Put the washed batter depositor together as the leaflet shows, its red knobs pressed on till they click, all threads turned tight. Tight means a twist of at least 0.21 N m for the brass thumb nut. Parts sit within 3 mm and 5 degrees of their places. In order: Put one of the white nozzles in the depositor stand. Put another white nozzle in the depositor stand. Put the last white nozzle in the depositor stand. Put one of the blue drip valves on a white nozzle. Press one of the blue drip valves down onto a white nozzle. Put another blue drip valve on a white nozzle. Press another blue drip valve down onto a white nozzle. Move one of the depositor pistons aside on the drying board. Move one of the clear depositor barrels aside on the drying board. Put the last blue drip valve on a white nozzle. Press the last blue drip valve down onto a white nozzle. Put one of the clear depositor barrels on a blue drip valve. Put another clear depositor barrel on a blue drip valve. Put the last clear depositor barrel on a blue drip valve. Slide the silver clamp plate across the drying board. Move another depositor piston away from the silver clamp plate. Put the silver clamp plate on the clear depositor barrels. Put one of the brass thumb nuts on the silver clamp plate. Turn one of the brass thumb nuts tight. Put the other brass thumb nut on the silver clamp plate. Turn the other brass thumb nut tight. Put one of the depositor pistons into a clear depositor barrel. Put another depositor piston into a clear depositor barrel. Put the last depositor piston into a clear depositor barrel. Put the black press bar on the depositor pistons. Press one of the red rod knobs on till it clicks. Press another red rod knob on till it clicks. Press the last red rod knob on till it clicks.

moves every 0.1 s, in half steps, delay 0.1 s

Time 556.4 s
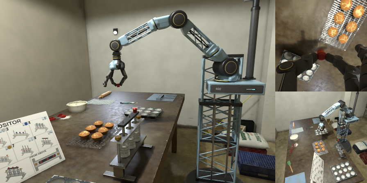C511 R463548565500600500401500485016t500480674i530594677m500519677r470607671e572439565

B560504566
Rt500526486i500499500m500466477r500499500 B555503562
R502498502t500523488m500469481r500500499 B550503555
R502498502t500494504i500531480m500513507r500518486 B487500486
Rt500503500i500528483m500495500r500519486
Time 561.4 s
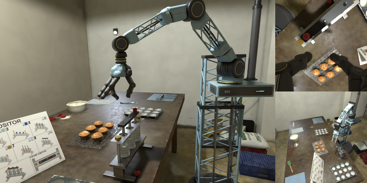C511 R483552492500600500415501447045t500465675i530625657m500533679r470622659e582436528

R552542392500474500500t500502500m500498499
R549548394500474500500t500502500m500498500
R549554396500474500500r500504496
R546558397498476500500m500499500
R546562401498476500500t500501500
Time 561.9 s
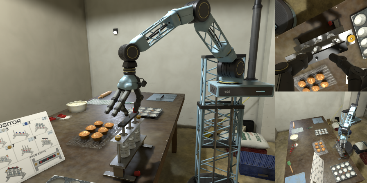C511 R496565464501600501431501428040t500467676i530625657m500530678r470622659e585441515

R547568406500476502500t500501500
R544572407500476502500t500502500m500499500
R544576409500478500500t500501500
R534580425498482500500
R526586446498488502500
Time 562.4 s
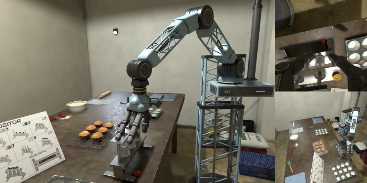C511 R508584439501600501448501415038t500468676i530625657m500530678r470622659e585452501

R515588468498492502500
R507592487
R501590496
R500578500
R502560502
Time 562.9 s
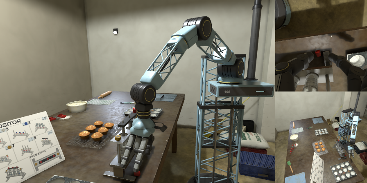C511 R510608433500600501452501412038t500468676i530625657m500529678r470622659e581466493

R500544502
R500528502
R500512500
hold
hold
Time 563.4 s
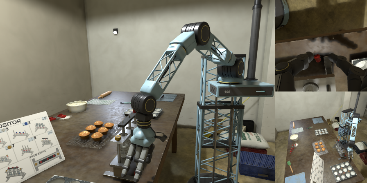C511 R510616433500600500452500412038t500468676i530625657m500529678r470622659e578473491

hold
R500502502503496505500t500503500m500497500r500503497
R500504502504494511500t500510497i500498501m500484495r500501499
R500504500505492515500t500501500i500499500m500499500r500503497
R498504502504490517500t500503500m500495499r500503497
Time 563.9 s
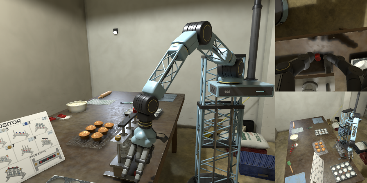C511 R510617433495600502455499411024t500473675i530623658m500521676r470621660e580472489

R497504503504490517500t500498501i500502499m500506502r500505496
R499506506506490518500t500499501
R499506504506490518500r500503497
R500506502506488518500
R497506503506490518500
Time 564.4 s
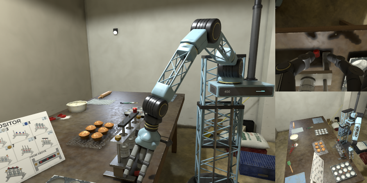C511 R509618435478597506465497406031t500472676i530625657m500526678r470624657e590470481

R497506503504490517500
R499506504504490517500
R499506504506490520500
R499506504506490520500
R500508502506490518500
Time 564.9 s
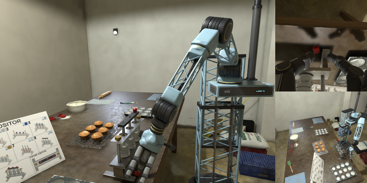C511 R508620436462592507474496403031t500472676i530625657m500526678r470624657e601471473

R499506504506490518500
R497506503506490518500
R499506504506488518500
R499508504506488520500
R497508503504490519500
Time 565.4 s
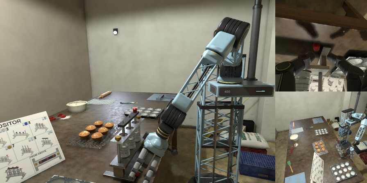C511 R507621437449586507484498401031t500472676i530625657m500526678r470624657e611475465

R499508504504490517500
R497510503505492515500
R495514505505492515500
R493518503
R491522504
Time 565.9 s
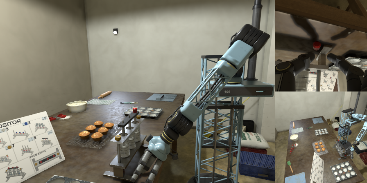C511 R505624438437577505492500400031t500472676i530625657m500526678r470625657e626486455

R491516504502500502500
hold
hold
hold
R500500502
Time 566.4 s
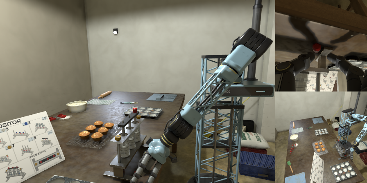C511 R504627438436576506492501400031t500472676i530625657m500526678r470624657e627490453

hold
R499500506
R494502517498500498500
R491508523
R494512519
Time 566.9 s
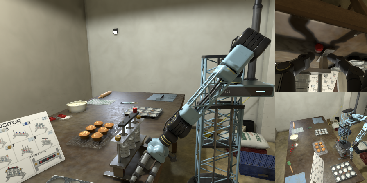C511 R503627440436577505492500400031t500472676i530625657m500526678r470625657e626490454

R498516510
R499518506
R499518506
R501516504
R502510502
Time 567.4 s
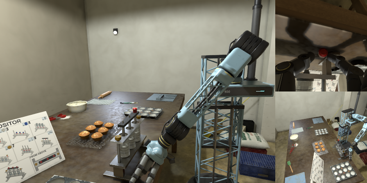C511 R503631443436577505492500400030t500472676i530625657m500525677r470624657e625493453

R500508502
hold
Rm500503502
hold
R500504502m500504502
R499502504m500505502
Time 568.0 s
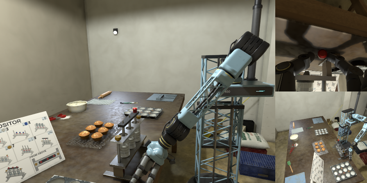C511 R503632443436577505492500400029t500472676i530625657m500524677r470624657e625494453

R499502506
R498502508m500505502
R499504506
R498504502
R498506498
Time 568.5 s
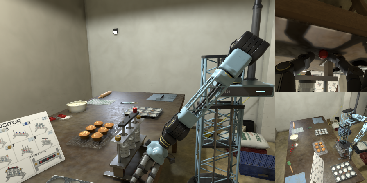C511 R503632444436577505492500400032t500472676i530625657m500527679r470624657e625494453

R499508496
Rm500504501
Rm500505501
Rm500506501
hold
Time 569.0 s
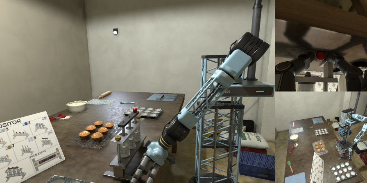C511 R503633444436577505492500400029t500472676i530625657m500524678r470624657e625494453

Rm500507501
hold
Rm500508502
Rm500508502
hold
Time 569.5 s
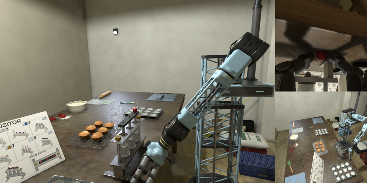C511 R503633444436577505492500400029t500472676i530625657m500524677r470624657e625494453

Rm500509502
Rt500501500m500504502
R498504498496500499500t500505500m500498501
R498506498494500499500t500509497i500499501m500488496r500498502
Rt500524491i500496504m500466485r500493506
Rt500537481i500492506m500450468r500493506
Rt500534483i500491507m500455472r500492506
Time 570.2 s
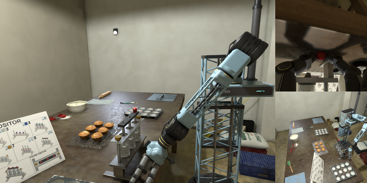C511 R503633444437577504492498400016t500478674i530620661m500517676r470619662e624494453

Rt500531485i500492506m500458475r500492506
Rt500528487i500492506m500461478r500492506
Rt500526488i500492506m500463480r500492505
Rt500525489i500492505m500465481r500492505
Rt500524490i500492505m500466482r500492505
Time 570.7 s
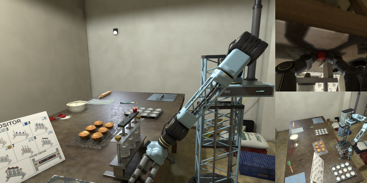C511 R503633444437577503492497400016t500478674i530614665m500517676r470607670e624494453

Rt500522491i500492505m500468484r500492505
Rt500518494i500492505m500475489r500493504
R500504500t500515495i500492505m500480492r500496502
R500502500t500513496i500492505m500482493
R500498500t500511496i500492505m500484494r500498500
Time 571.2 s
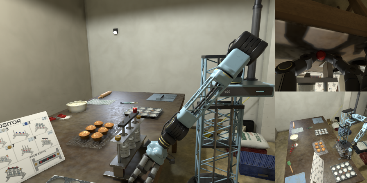C511 R503633444437577502492496400017t500478675i530611667m500518676r470599675e624493454

R500494502t500510497i500492505m500486495
R502490500i500492505m500487495r500497501
R502486498t500509497i500492505m500488495
R502482498i500492504m500488496
R504480499t500506498i500493503m500493498r500498501
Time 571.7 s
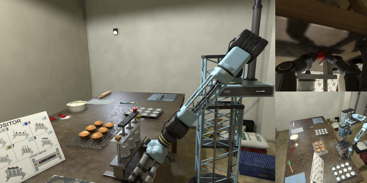C511 R503631444437577503492497400018t500477675i530602673m500518677r470595676e624491454

R506482499t500503499m500498499r500499500
R504488499i500499500m500497499r500503499
R502494500i500503499r500505498
Ri500504498m500495499r500505498
Ri500504498r500504498
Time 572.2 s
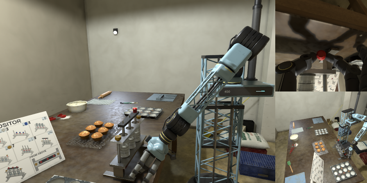C511 R504627444437577503492498400020t500477675i530599674m500520677r470598675e625488455

R502500502
R507498516502498498500
R513496535503496497500
R519492557506494493500
R525490575506492489500
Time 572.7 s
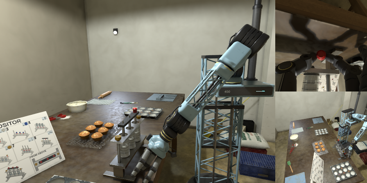C511 R506627449438578503494499400019t500477675i530601673m500520678r470601673e625486455

R529488584509490486500t500504499m500493497
R532488589509488486500t500505499i500498501m500491497r500498501
R534488591509488486500t500506499i500496502m500490497r500496502
R534490591512490484500t500507498i500495502m500489496r500495502
R532490591512490484500t500508498i500496502m500488496
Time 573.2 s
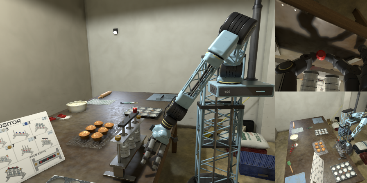C511 R515624471447585504505508400018t500477675i530598674m500519677r470598675e618471464

R530490588512488484500t500508497m500487495
R527492583512488482500t500509497r500499501
R526492579512488482500i500499501
R523492576512486480500
R521494572515484479500
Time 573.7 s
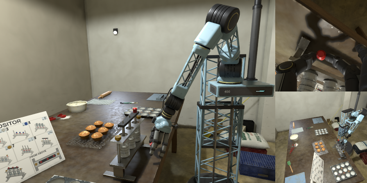C511 R523622494459591508518516403018t500478675i530595676m500519677r470596676e606457479

R516496567515484479500
R515498563515486479500
R512498558515484479500e433474596
R511500555515482477500e440482589
R511500553516482475500e441490588
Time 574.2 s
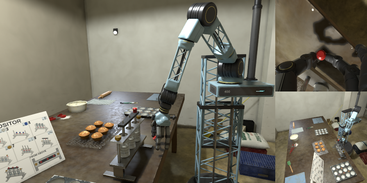C511 R528621510475596515537524410018t500478675i530595676m500519677r470595676e589447502

R511502553518482475500e443494586
R511500553517482477500e448500579
R512500552515482477500e457504569
R512500552515482477500e461508559
R513502552517482477500
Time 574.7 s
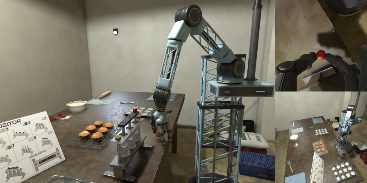C511 R532621524492596527557526422018t500478675i530595676m500519677r470595676e576446521

R513502552517482477500
R514502550517482477500
R513502554517482477500
R513502552517482477500
R513502552517482477500
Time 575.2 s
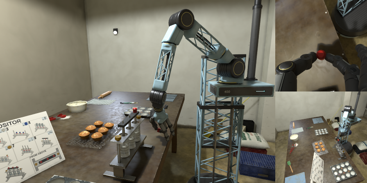C511 R536621539506591541575523438018t500478675i530595676m500519677r470595676e568450531

R513504552517482477500
R513504552517482477500
R513502552517482477500
R513502552517482477500
R514502550517482477500
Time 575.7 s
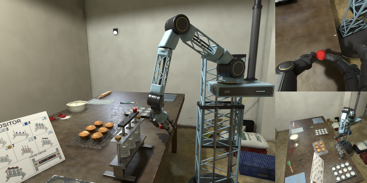C511 R540622555517580557589512457018t500478675i530595676m500519677r470595676e562457534

R513506546516484481500
R510508539514486484500
R508516528509490488500
R504524517506494493500e484530499
R502528509503496497500t500508498m500488496r500499500
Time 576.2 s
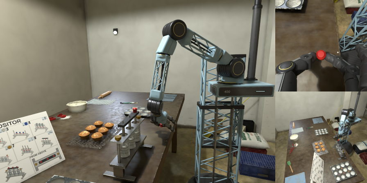C511 R542624564520572567595503468018t500478675i530595676m500519677r470595676e559463533

R502530502502498498500t500505499i500499500m500493498
R500520500t500503499i500502499m500495498r500502499
Ri500505498r500505498
Ri500506497m500494498r500506497
Ri500505497r500505497
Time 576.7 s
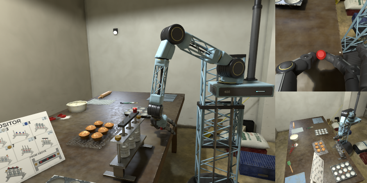C511 R542629564520570568595503469019t500477676i530599675m500520677r470598675e556469532

hold
R495504503496500499500
R489508506492500498500
R487510505493500496500
R489512502493498496500
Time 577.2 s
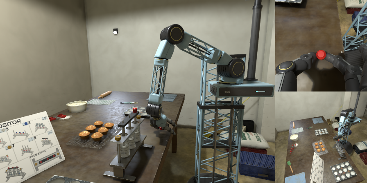C511 R541630565521573566595501469019t500477676i530601673m500519677r470601673e555469534

R494512501
R498514502
hold
Rt500504499i500501500m500493498r500501500
Rt500505499i500499501m500492498r500499501
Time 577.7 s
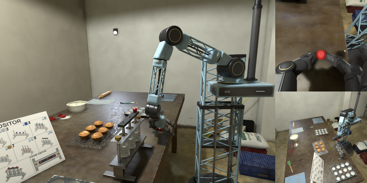C511 R540633565521574564595499469019t500478675i530602673m500520677r470601673e554470536

Rt500506498i500496502m500490497r500496502
Rm500491497
Rt500502500i500499500m500496499r500499500
R502500500t500499500i500503498m500501500r500503498
hold
Rt500499500i500503499m500501500r500503499
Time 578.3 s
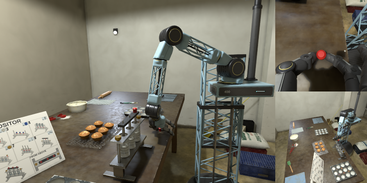C511 R540633565521574564595499470020t500478676i530600674m500520678r470599674e554470536

R500500500t500498500
Rt500497500m500502500
Rt500492500i500505497m500506499r500505497
Rt500490500i500513492m500507500r500513492
Rt500490500i500516489m500506500r500516490
